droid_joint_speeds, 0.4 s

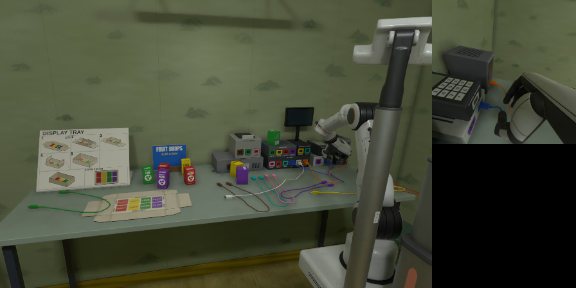R joints 16 25 88 -63 56 103, 720 -316 885, 42 -7 -91, -15 -99 1, 10, tips 24 44 155, 25 89 157, 9 62 105, -14 57 93, -31 55 84. Torso joints 344. Base. Camera -563 670 1391, 94 -21 -27, -21 -98 1

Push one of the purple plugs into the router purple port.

[-0.29, -0.03, 0.07, -0.25, 0.79, 0.49, 0.93, 0.000, 0.000, 0.000, 0.000, 0.000, 0.000, 0.000, 0.000, 0.000, 0.000, 0.000, 0.000, 0.000, 0.000, 0.000, 0.000, 0.000, 0.000, 0.000]
